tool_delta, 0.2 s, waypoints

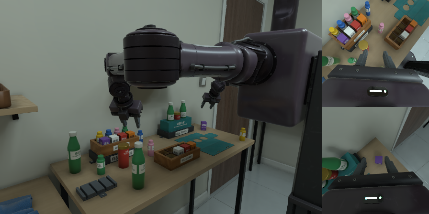R 331 275 1366, -16 77 62, 99 10 13, 55. L -113 234 765, 12 82 56, 98 0 -20, 46. Base. Camera 458, 1 20 98, 100 -3 0

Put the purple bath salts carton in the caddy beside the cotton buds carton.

R490503537485495508500 L500500500 B500500500
